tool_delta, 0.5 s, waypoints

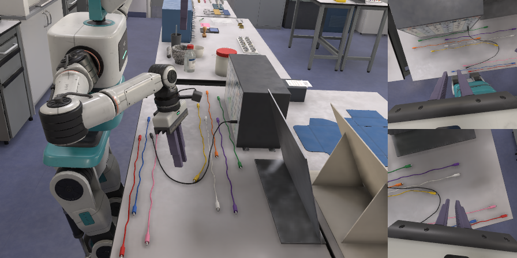R -7 603 897, 22 97 -7, -35 1 -94, 18. L -21 325 1370, 0 100 0, 3 0 -100, 30. Base. Camera 1593, 3 48 87, 100 -5 0

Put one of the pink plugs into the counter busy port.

R494608498484499566500 L500500500500500500500 B500500500
